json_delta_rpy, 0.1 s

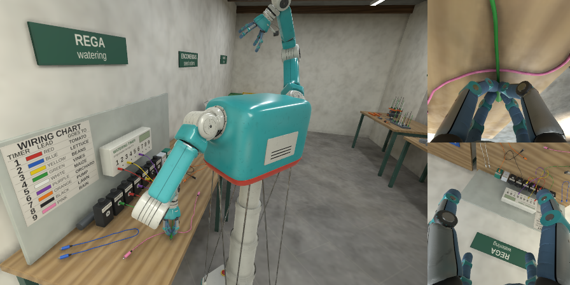R 286 -183 876, 57 28 -77, -26 95 15, 126, tips 0 -73 123, 72 0 123, 0 72 123, -72 0 123. L 147 342 23, -20 12 -97, 20 -97 -16, 6, tips 0 6 121, 8 0 122, 0 -13 124, -13 0 124. Base. Camera -561 677 777, 73 -58 -36, -60 -80 5

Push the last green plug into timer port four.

{"left": {"position": {"x": 13.5, "y": -1.0, "z": 13.0}, "rotation": {"roll": 0.0, "pitch": 0.0, "yaw": -0.2}, "grip": 0.00, "thumb": {"thumb_x": 0.0, "thumb_y": -1.0, "thumb_z": -1.0}, "index": {"index_x": -1.0, "index_y": 0.0, "index_z": -1.5}, "middle": {"middle_x": 0.0, "middle_y": 1.0, "middle_z": -1.4}, "ring": {"ring_x": 1.0, "ring_y": 0.0, "ring_z": -1.5}}}
